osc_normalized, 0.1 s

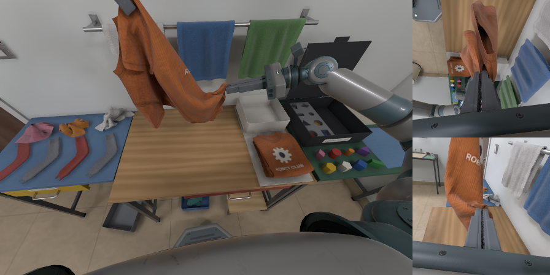R 557 -169 388, 30 90 -32, 95 -32 0, 2. L 555 83 616, 10 -47 -88, 98 22 0, 3. Base. Camera 130 -14 687, 60 -10 -79, -17 -99 0

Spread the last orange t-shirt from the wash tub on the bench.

[-0.006, 0.004, -0.008, 0.000, 0.000, 0.000, 1.00, 0.001, 0.000, 0.003, 0.000, 0.000, 0.000, 0.96, 0.000, 0.000, 0.000]
